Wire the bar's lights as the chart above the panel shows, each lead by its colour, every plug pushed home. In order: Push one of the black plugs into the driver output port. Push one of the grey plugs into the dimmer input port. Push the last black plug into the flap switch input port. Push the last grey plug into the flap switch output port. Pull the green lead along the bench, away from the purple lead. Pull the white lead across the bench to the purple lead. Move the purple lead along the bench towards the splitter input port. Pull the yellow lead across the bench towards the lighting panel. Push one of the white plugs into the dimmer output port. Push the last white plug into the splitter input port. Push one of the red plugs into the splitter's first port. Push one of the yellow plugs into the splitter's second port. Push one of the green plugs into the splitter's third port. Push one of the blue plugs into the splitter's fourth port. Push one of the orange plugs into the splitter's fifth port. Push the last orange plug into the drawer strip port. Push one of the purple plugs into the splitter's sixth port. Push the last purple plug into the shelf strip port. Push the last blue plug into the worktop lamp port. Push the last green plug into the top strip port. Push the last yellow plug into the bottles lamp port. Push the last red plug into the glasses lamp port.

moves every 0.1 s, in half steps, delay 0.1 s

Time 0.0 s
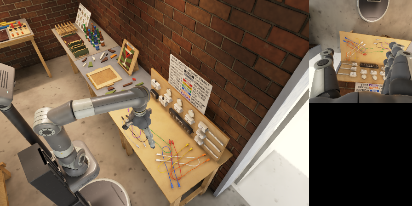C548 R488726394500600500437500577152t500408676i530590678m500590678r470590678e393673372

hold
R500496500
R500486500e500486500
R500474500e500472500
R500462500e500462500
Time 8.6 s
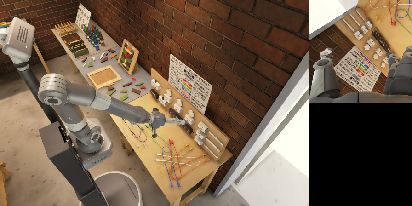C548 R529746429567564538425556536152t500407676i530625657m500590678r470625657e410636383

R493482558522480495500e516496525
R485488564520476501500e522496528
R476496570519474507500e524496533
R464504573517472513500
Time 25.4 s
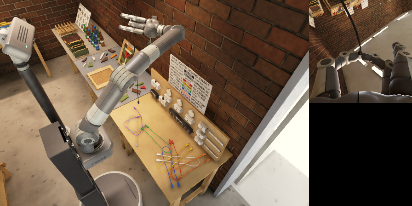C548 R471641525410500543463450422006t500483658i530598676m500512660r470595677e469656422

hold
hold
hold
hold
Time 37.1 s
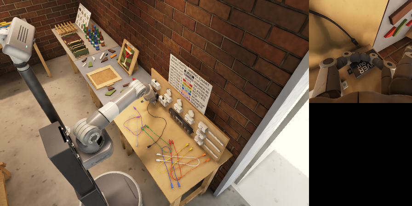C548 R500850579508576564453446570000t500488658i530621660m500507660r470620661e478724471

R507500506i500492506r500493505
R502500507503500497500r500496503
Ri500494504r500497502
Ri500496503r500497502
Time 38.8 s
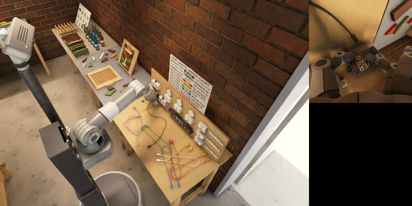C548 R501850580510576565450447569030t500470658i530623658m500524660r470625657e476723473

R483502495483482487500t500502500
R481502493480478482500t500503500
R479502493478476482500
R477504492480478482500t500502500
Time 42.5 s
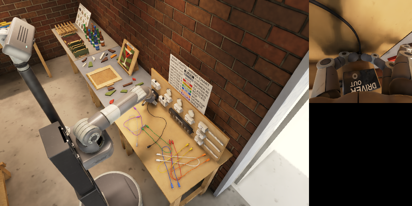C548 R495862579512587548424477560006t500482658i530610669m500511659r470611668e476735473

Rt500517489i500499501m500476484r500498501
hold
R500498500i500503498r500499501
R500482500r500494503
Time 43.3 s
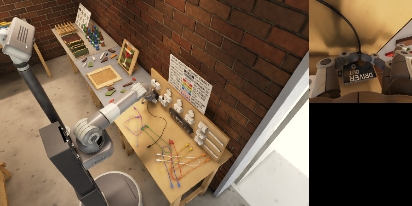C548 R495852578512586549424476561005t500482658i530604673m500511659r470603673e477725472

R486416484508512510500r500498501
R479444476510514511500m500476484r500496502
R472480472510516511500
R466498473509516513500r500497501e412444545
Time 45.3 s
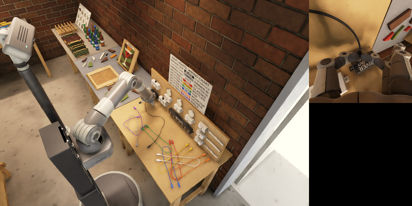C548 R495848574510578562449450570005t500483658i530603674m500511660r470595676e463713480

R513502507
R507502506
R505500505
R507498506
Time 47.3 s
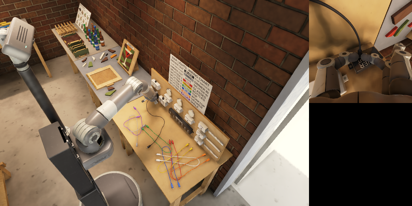C548 R501848577510578562450450570005t500483658i530603673m500511660r470595676e472718476

Rt500499500i500499500m500501500
R498498499t500498500i500499501m500502500
R487486486t500496500i500496502m500504500
R475474469t500495500m500505500
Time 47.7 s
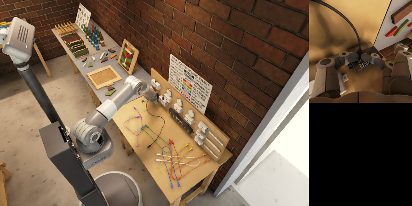C548 R500847576510577562449450570009t500481658i530602674m500513660r470594676e469715477

R469464453498506499500t500493500i500511493m500510500r500514493e426430528
R470464442496516499500t500496499i500516490r500520489
R472466439495524497500i500518487
R478476434493534496500i500512491r500515490
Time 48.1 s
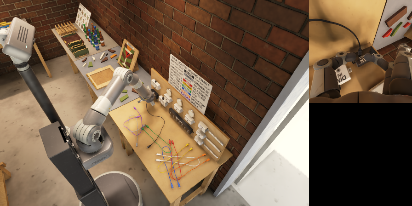C548 R493840564517578560456451576023t500475658i530615665m500522660r470612667e451700483

R481482431493542496500i500509492r500512491
R478484424491548496500i500505496
R476486419489552495500i500504496r500503497
R475492413486556496500r500503497
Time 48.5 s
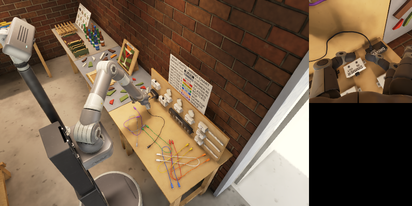C548 R489836548536581546484457589024t500475657i530623659m500523660r470622660e425693488

R476498411486558498500r500504496
R476502411488560499500
R475504413488560499500
R476506411485558500500r500503497
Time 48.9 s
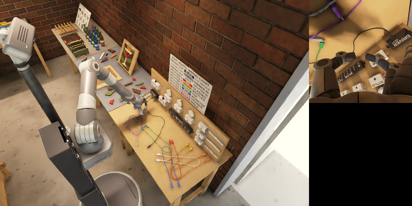C548 R484836528551584520524464590024t500475657i530624657m500523660r470621660e400695489

R476508409487558503500
R478508410486560505500
R478506410488560507500r500503497
R478506410490558508500
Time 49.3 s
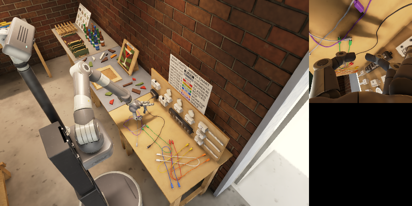C548 R479837508549586490562473573024t500475657i530624657m500523660r470620661e390699488

R479508408490558508500
R481508408489560510500r500503497
R481506408491558510500
R482512404493556511500r500503497
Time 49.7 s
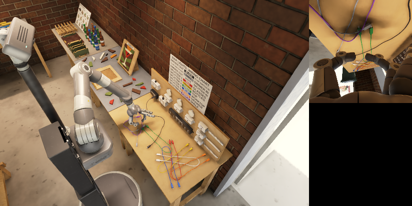C548 R475838487534588467589481541024t500475657i530624657m500523660r470618663e392700489

R480524402495556513500r500506494
R481538408495548511500r500507494
R485552415496538509500
R485552432498528506500r500505496
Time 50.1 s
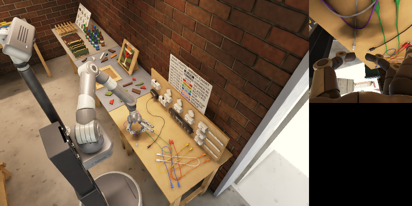C548 R470846467514589456599488508024t500475657i530624657m500523660r470622659e405703492

R488542449501518504500r500503497
R495524472501510502500r500501499
R499510489499504502500
hold
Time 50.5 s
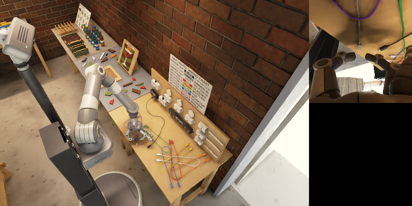C548 R469852460508589455600490498024t500475657i530624657m500523660r470625657e411706493

hold
hold
R500516492
R499530487500498500500
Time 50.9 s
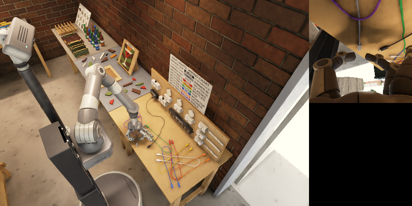C548 R468853459508589455600491498024t500475657i530624657m500523660r470625657e412707493

R501536488
R500534492
R499530496
R500524500
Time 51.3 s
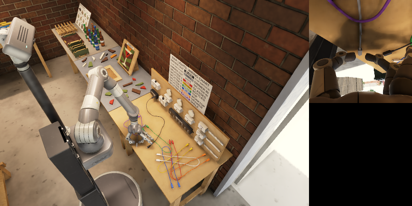C548 R468861458508589454600491499024t500475657i530624657m500523660r470625657e414714495

R502512501
R501504498
hold
Rt500504500m500496500
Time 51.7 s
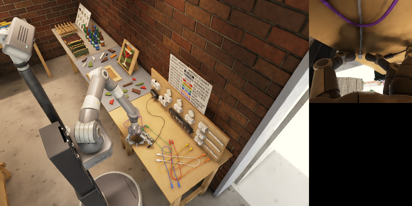C548 R468863458508589455600491499024t500475657i530624657m500523660r470625657e415715495

Rt500505500m500495500
Rm500495500
Rt500503500m500495500
Rt500503500m500495500
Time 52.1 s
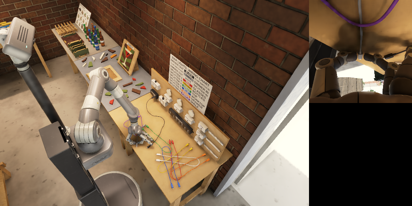C548 R468863458508589455600491499014t500480657i530624657m500517660r470625657e415715495

Rt500503500m500495500
Rt500504500m500495500
Rt500504500m500495500
Rt500501499i500500501m500496498r500499501
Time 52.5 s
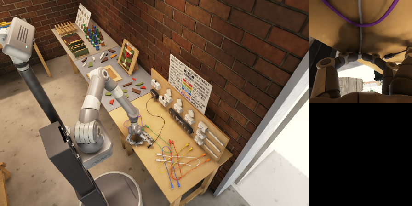C548 R468863458508589455600491499007t500482658i530624657m500513661r470625657e415715495

R500500500t500506496i500495504m500488492r500496504
Rt500511492i500493506m500480486r500493506
Rt500511493i500492506m500483489r500491507
Rt500513493i500492506m500481489r500493506
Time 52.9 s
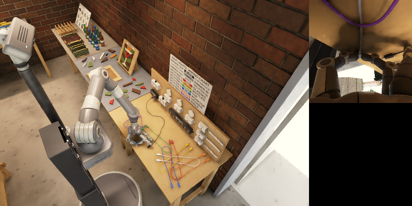C548 R468862458508589455600491499006t500483658i530618662m500512659r470616664e415715495

Rt500511494i500492506m500482490r500495504
Rt500509495i500492505m500485492r500497502
Rt500511494i500492505m500483490r500496502
Rt500512492i500492505m500481488r500497502
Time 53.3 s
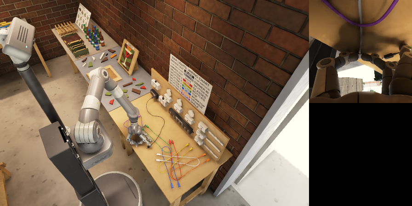C548 R469862458508589455600490499006t500483658i530611667m500512660r470609669e415715495

R500498500t500515491i500492505m500477485r500496503
R500482500i500492505r500495503
R498462499t500517490i500492505m500475484r500498501
R499444502499498502500t500516490i500492504m500477485
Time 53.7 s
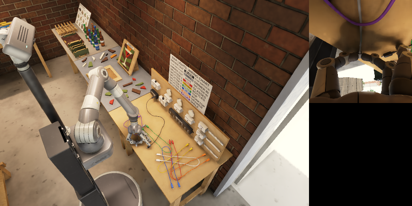C548 R468858458509589455600490499005t500483658i530603672m500511660r470604672e413711494

R500430506497496503500t500512492i500491504m500482489r500497501
R502414515495492505500t500509494i500492504m500486492r500495503
R503400521492486508500t500511493m500484490r500495503
R501388529487482509500t500512492i500498501m500481488r500496502
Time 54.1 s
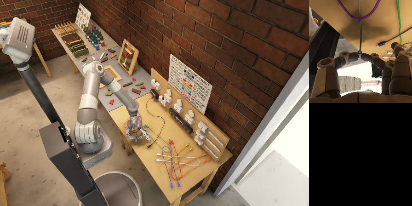C548 R469840461508588453600494506005t500483658i530594677m500512660r470601674e408696490

R502380533485480511500t500514491m500479487r500499500
R503378536485478511500t500516490i500501499m500477485
R503376536483478510500t500517489m500475483r500499500e468442463
R503378538483478510500r500497501e470450463
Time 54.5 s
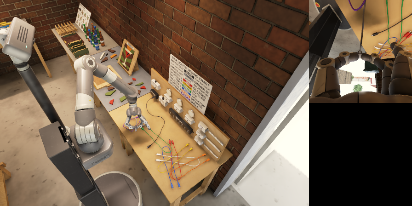C548 R469813468510584446597503523005t500483658i530594676m500512660r470599675e401681481

R501378537483478508500r500497501
R501378537481476508500r500497501
R503376538481476508500
R503376536481476508500
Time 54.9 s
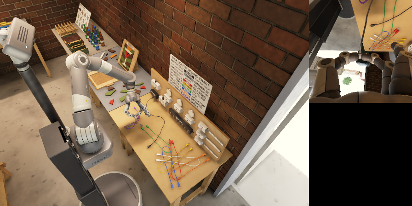C548 R469786476516578440591511539005t500483658i530594676m500512660r470595676e397669471

R503376536480476505500
R501376537480476505500e490478477
R501378537480476505500e489482480
R501378537481476503500e492484481
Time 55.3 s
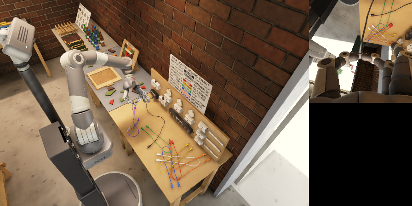C548 R470758484524572435582521553005t500483658i530594676m500512660r470595676e396662464

R501378535481476503500e494488484
R501378535481476503500
R499378537479474501500
R499378537479474501500
